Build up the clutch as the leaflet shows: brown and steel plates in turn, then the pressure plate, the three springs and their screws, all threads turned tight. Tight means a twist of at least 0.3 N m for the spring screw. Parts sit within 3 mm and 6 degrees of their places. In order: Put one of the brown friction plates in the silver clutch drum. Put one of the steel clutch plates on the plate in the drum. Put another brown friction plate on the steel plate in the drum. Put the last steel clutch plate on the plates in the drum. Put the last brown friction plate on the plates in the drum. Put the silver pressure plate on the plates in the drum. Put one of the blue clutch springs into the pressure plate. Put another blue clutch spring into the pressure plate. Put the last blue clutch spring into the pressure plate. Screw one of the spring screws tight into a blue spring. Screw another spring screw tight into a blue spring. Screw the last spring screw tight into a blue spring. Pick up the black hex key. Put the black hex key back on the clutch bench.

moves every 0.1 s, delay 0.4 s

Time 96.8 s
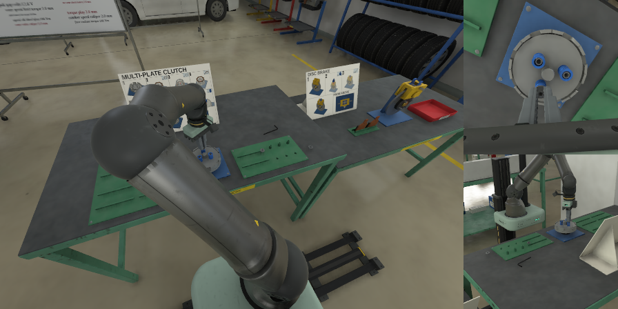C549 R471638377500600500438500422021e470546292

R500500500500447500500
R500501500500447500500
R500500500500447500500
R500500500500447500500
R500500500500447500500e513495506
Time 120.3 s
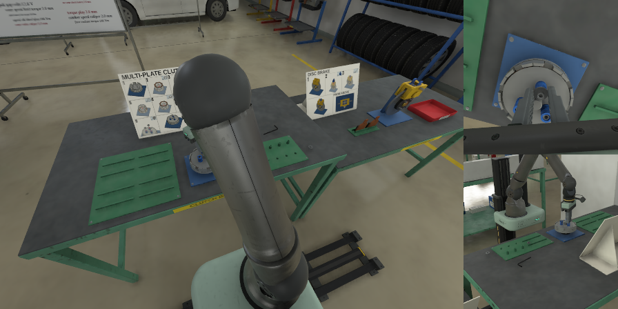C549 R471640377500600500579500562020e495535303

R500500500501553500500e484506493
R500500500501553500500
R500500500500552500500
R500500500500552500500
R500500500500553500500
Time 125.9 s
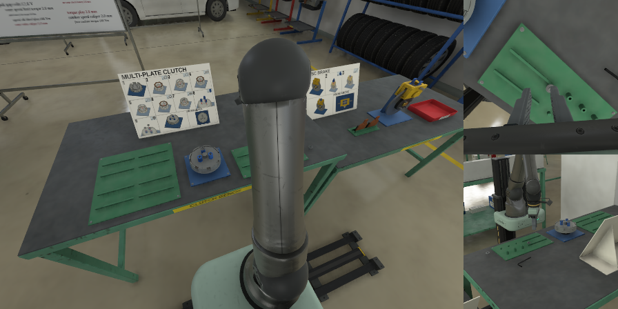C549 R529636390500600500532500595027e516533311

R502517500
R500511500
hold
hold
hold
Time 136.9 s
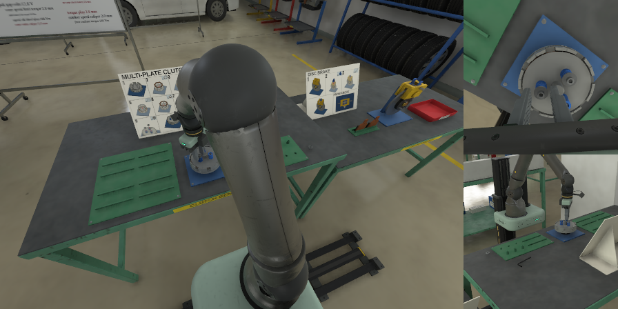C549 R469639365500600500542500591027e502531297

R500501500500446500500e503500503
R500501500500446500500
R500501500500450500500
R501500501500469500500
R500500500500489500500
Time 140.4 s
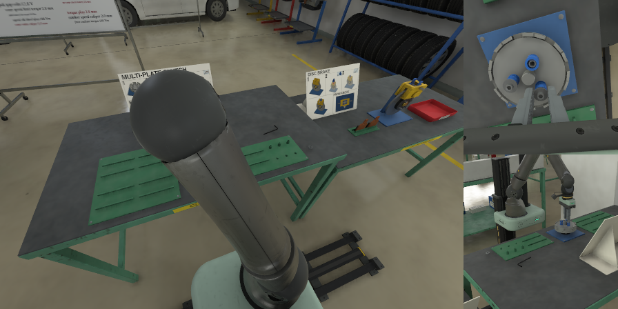C549 R469639366500600500508500400020e487535290

R500500500500530500500
hold
R500500500501502500500
hold
hold
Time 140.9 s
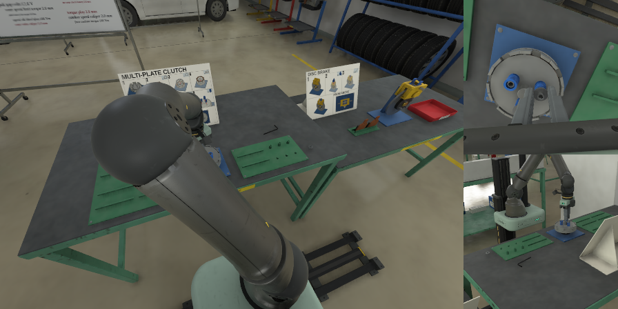C549 R469639365500600499421500439020e477539285

R500500500500496499510
R500500500500489499507
R500500500500472500500
R500500500500455500500
R500500500499448500500
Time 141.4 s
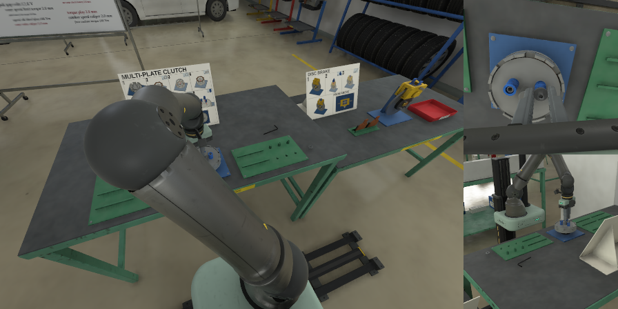C549 R469639365500600500415500447020e476540285

R500500500499447500500
R500500500500447500500
R500499500500447500500
R500500500500447500500
R500500500500447501500e511496505
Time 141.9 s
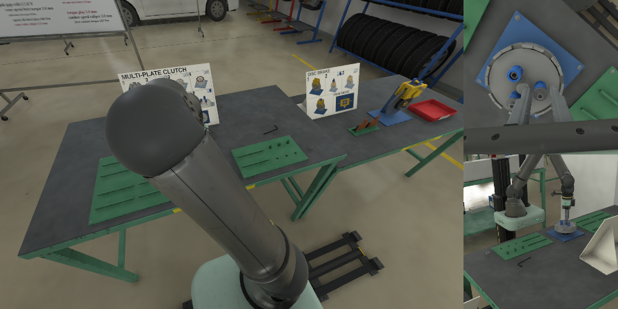C549 R469639365500600500462500408027e483536288

R500500500500447500500
R500500500500446500500
R501500500499447500500
R500500500499447500500
R499500500500447500500
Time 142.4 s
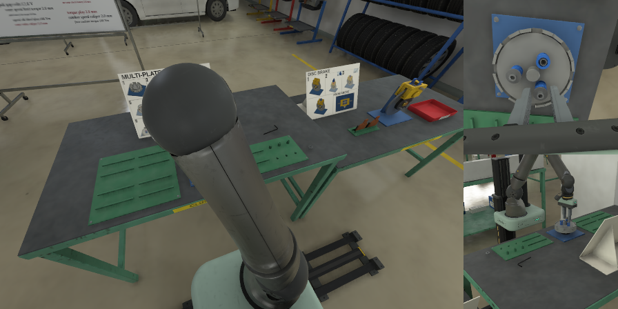C549 R469639365500600500559500419027e491533291

R500500500500447500500
R500500500500447500500
R500500500500447500500
R500499500500447500500
R500500500500447500500
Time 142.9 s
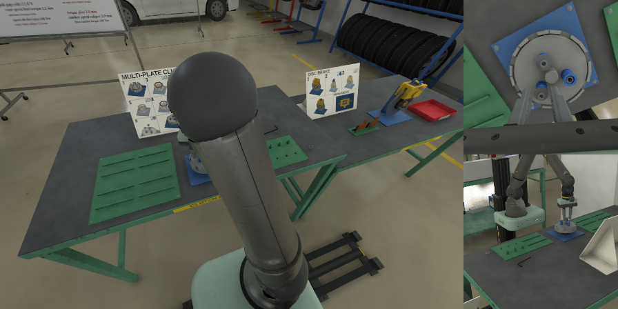C549 R469639365500600500600500508027e497532295

R500500500500447500500e505500503
R500500500500447500500
R500500500500446500500
R501500500499447500500
R500500500500447500500
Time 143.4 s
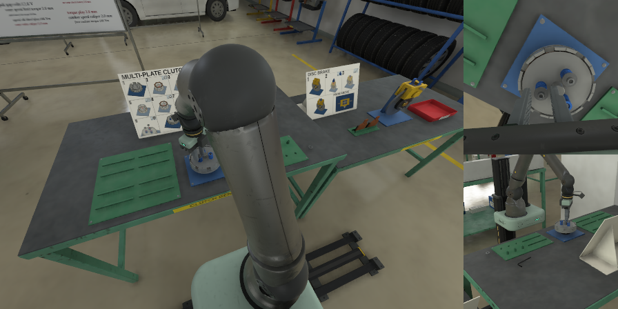C549 R469639365500600500545500589027e502531298

R500500500500447500500
R500500500500447500500
R500500500500450500500
R500500500500469500500
hold
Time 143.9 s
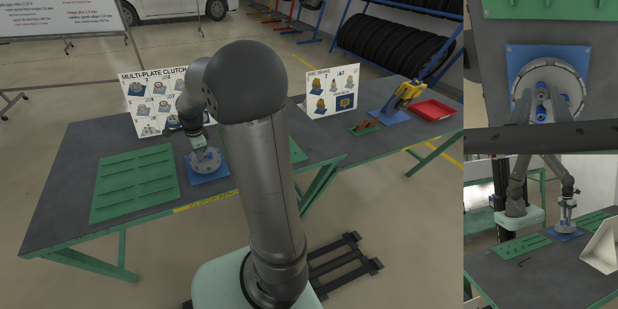C549 R469639365500600500447500585027e506531300

hold
R500500500500500500500
hold
R500500500500501500473
R500500500500508500500
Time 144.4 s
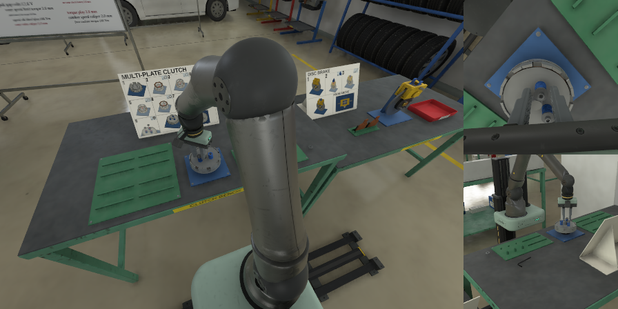C549 R469639365500600500405500533027e509531301

R500500500500518500500
R500500500500533500500e493500496
R500500500500546500500
R500500500500551500500
R500500500500553500500
R500500500500553500500
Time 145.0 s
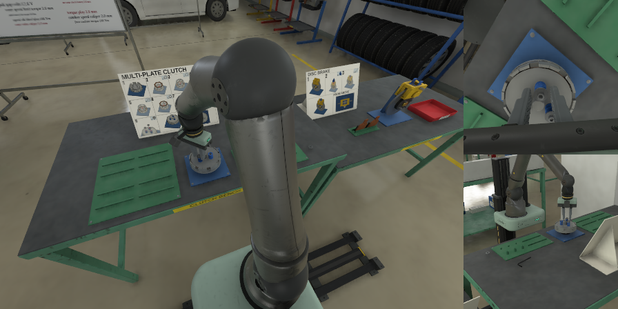C549 R469639365500600500414500551025e508531301

R500500500500553500500
R500500500500554500500
R500500500500553500500
R500500500500553500500
R500500500500554500500e489501494
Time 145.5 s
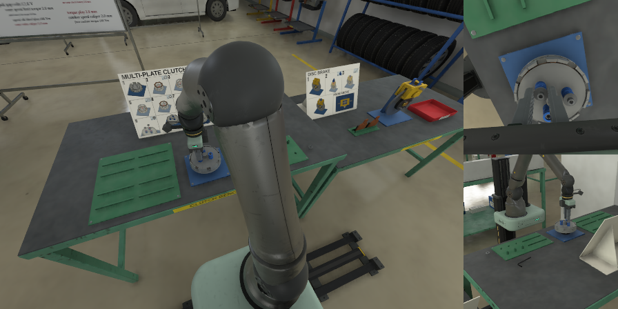C549 R469639366500600500495500600020e504531299

R500500500500553500500
R500500500500553500500
R500500500500553500500
R500500500500553500500
R500500500500553500500
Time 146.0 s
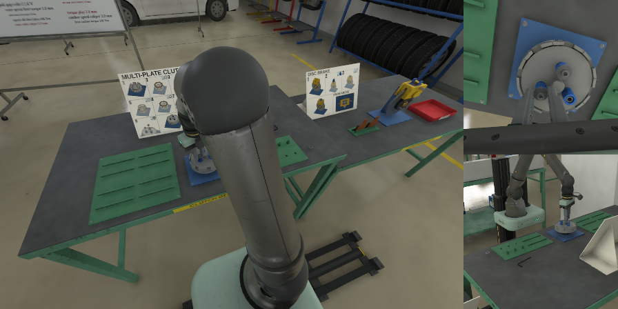C549 R469639366500600500583500556020e500531296

R500500500500553500500
R500500500500553500500e486504493
R500500500500553500500
R500500500500553499500
R500500500500553500500
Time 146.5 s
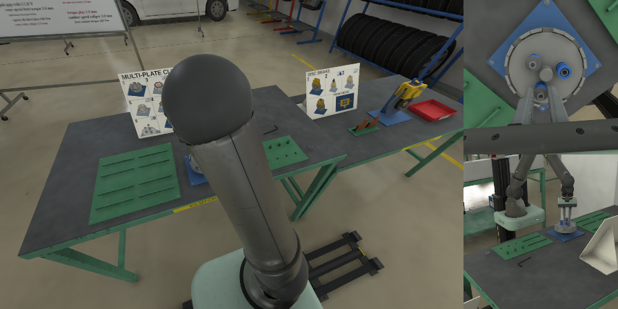C549 R469639366500600500591500459020e495532294

R500500500500553500500
R500500500500553500500
R500500500500553500500
R500500500500553499500e479509491
R500500500500554499500
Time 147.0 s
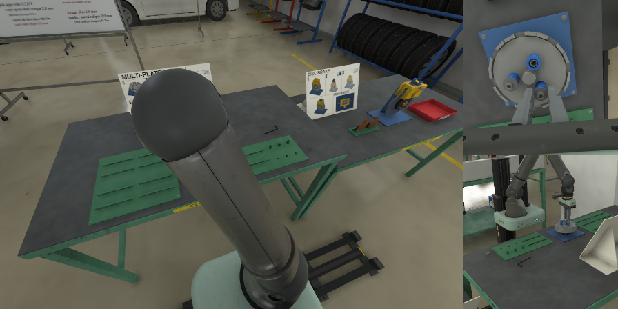C549 R469639366500600500513500401020e488534290

R500500500500549500500
R500500500501530500500
hold
hold
R500500500500500500500
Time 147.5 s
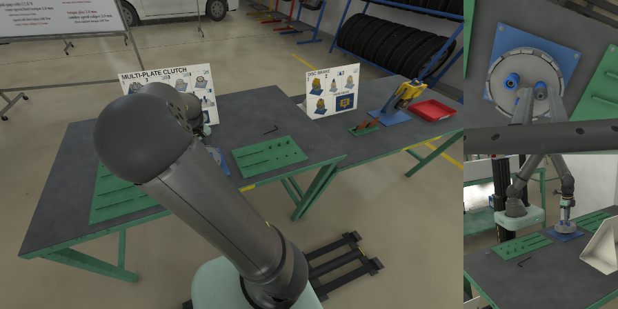C549 R469640366500600499422500437020e478539286

R500500500500499500510
R500500500500496500507
R500500500500490500500
R500500500500472500500
R500500500500455500500
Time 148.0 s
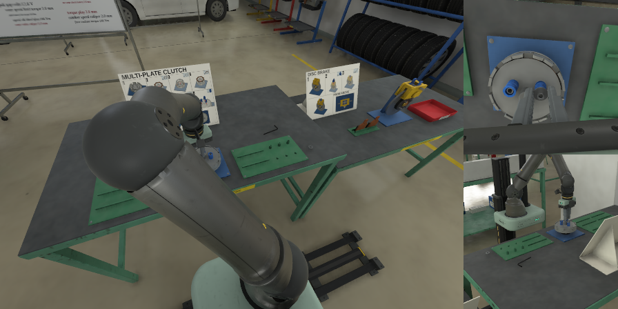C549 R469640366500600500412500452020e476540285

R501500500500448500500
R500500500500447500500
R500500500499446500500
R500499500500446500500
R500499500500446500500e512496505
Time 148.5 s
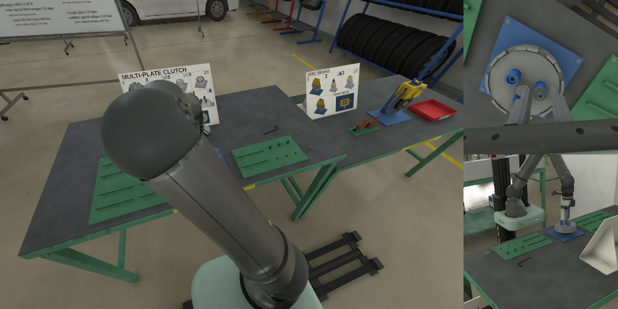C549 R469640366500600500448500415027e480538287

R500500499500446500500
R500501500500447500500
R501500500500447500500
R500500500499446500500
R499500500499446500500
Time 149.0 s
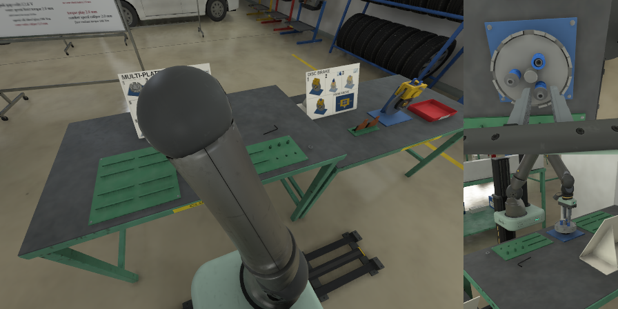C549 R469639366500600500547500412027e489534291

R500499500500447500500
R500500500500447500500
R500500500500446500500
R500500500500446500500
R500500500500446500500
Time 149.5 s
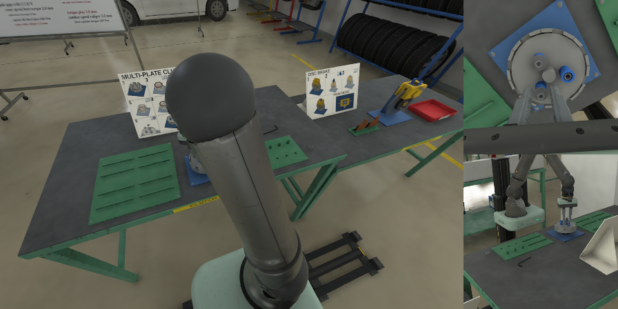C549 R469639365500600500600500495027e496532294

R500500500500447500500e505499503
R500500500500447500500
R500500500499446500500
R501500501499446500500
R500500500500446500500
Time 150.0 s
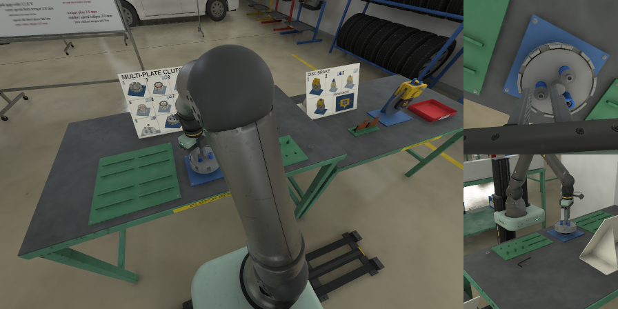C549 R469640366500600500556500583027e502531297

R500500499500446500500
R500500500500447500500
R500500500500446501500
R500500500500450501500
R500500500500469500500
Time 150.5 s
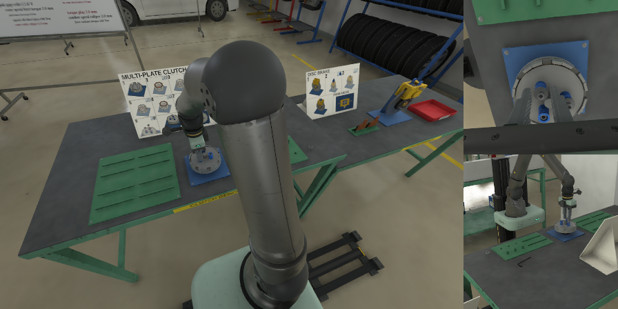C549 R469640366501600500457500590027e505531300

hold
hold
hold
R500500500500508500473
R500500500500518500500e495500497
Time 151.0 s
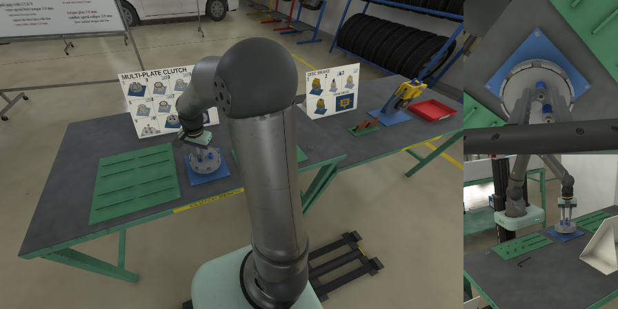C549 R469640365500600500406500533027e509531302

R500500500500533500500
R500500500500546500500
R500500500500552500500
R500500500500554500500
R501500500500553500500
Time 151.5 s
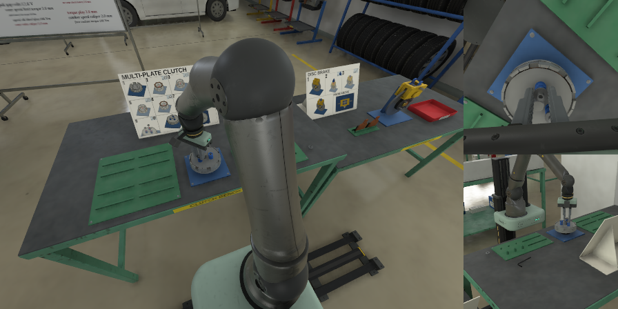C549 R469640365500600500414500551020e508531301

R501500500500553500500
R501500500500553499500
R501500500500553499500e490501494
R501500499500553500500
R501500499500553500500
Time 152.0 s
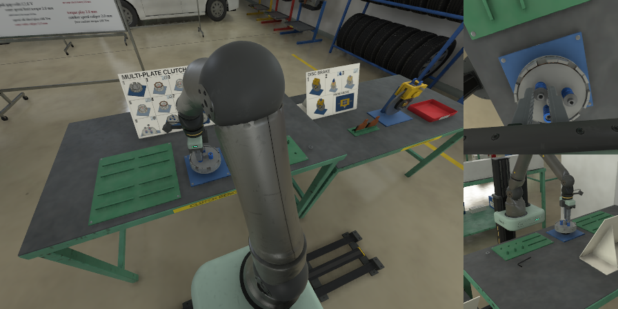C549 R469640366500600500496500600020e505531299

R501500499500553500500
R500500499499553499500
R500500499499553500500
R500500499500554500500e489502493
R500500499500553500500
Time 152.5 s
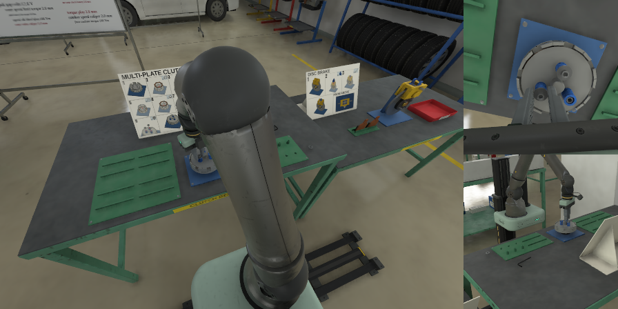C549 R469640366500600500583500556020e500531296

R500500499500553500500
R500500499500553500500
R500500499500553500500
R500500499500553500500
R500500499500554500500e483505493
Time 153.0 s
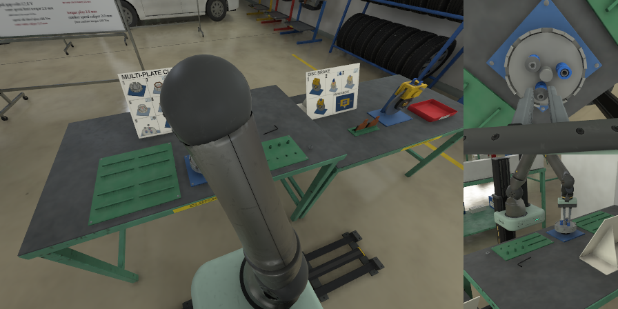C549 R469640366500600500591500458020e495532294

R500500499500553500500
R500500500500553500500
R500500500500553500500
R500500500500553500500
R500500500500553500500
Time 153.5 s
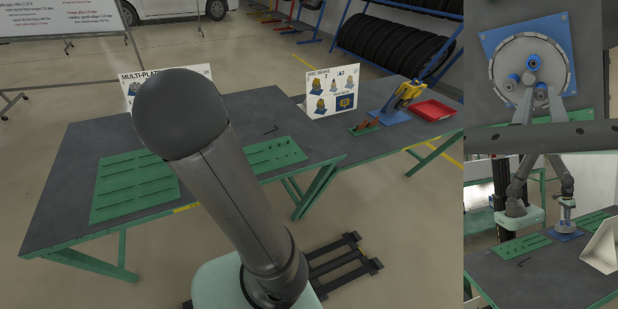C549 R469640366500600500512500401020e488534290

R500500500500550499500
R500500500500530499500
R500500500500510500500
hold
hold
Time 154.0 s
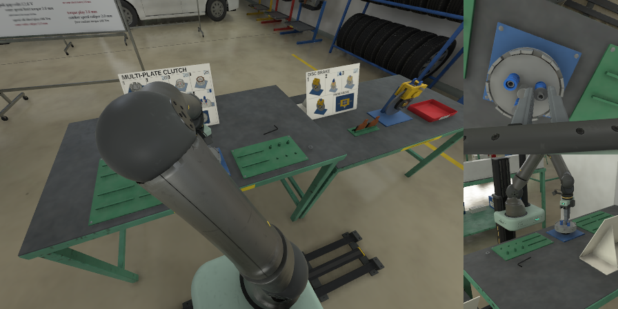C549 R469640365500600500422500437020e479538286

R500500500500496500510
R500500500500489500507
R500500500500472500500e509496503
R500500500500455500500
R500500500500447500500
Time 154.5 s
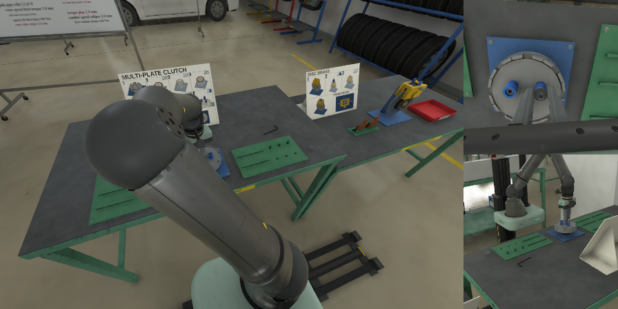C549 R469640365500600500412500452021e476540285

R500500500500446500500
R500500500500446500500
R500500500500446500500
R500500500499446500500
R500499500499446500500
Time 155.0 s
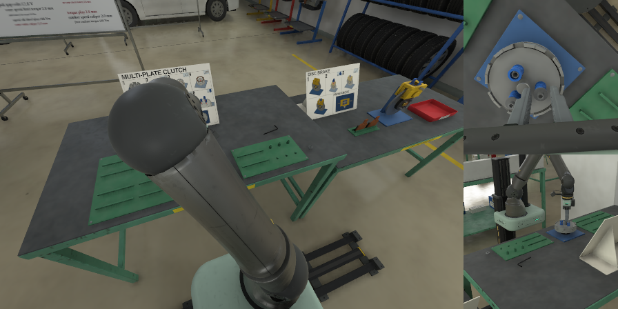C549 R469640365500600500466500406027e482537288

R500500500500447500500
R500500500500447501500e510497504
R500500500500446500500
R500500500500446500500
R500500500500446500500
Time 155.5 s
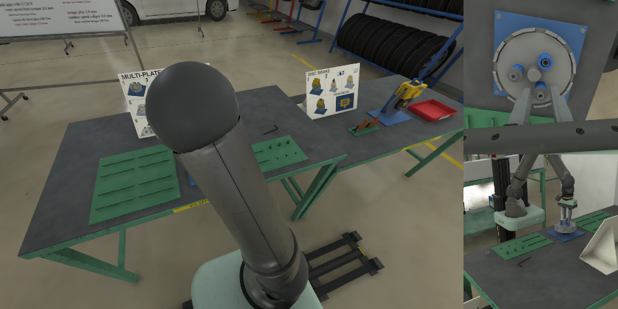C549 R469640365501600500564500423027e491533292

R500500500500446500500
R500500500499446500500
R501500500499446500500
R500500500500446500500
R500499500500446500500
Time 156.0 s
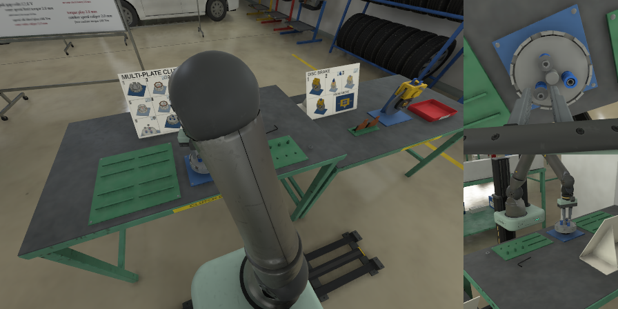C549 R469640365500600500599500515027e497532295

R500500500500447500500
R500500500500446500500e505499503
R500500500500446500500
R500500500500447500500
R500500500500446500500
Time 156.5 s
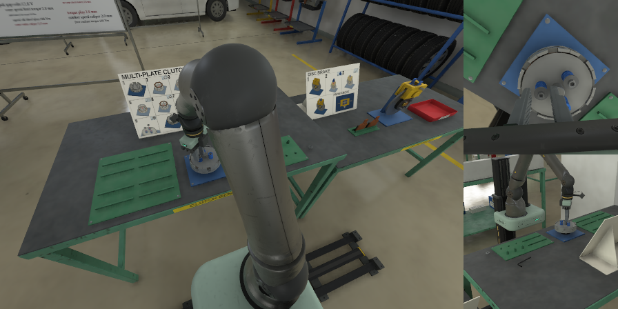C549 R469640366500600500537500593027e502531298

R500500500500446500500
R500500500500446500500
R500500500500450500500
R500500500500469500500
hold
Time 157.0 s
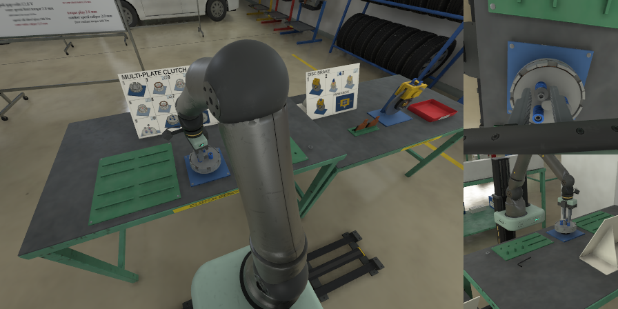C549 R469640365501600500439500579027e506531300

hold
hold
R500500500500508500473
R500500500500518500500
R500500500500531500500
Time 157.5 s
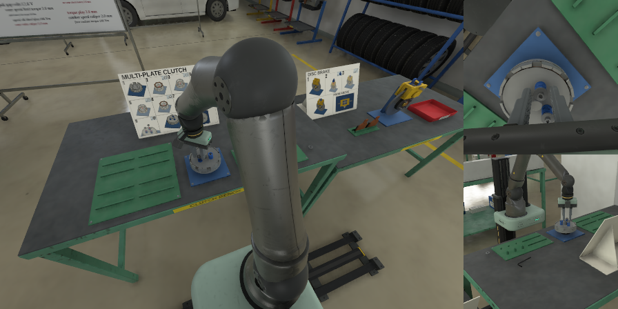C549 R469640366501600500405500533027e509531302

R500500500500544500500e492500495
R500500500500550500500
R500500500500550500500
R500500500500550500500
R500500500500550500500
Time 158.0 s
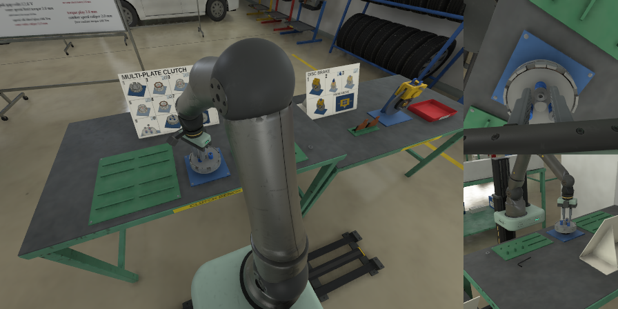C549 R469640366500600500424500565027e508531301

R500500500500550500500
R500500500500550500500
R500500500500550500500
R500500500500551500500e490501494
R500500500500551500500
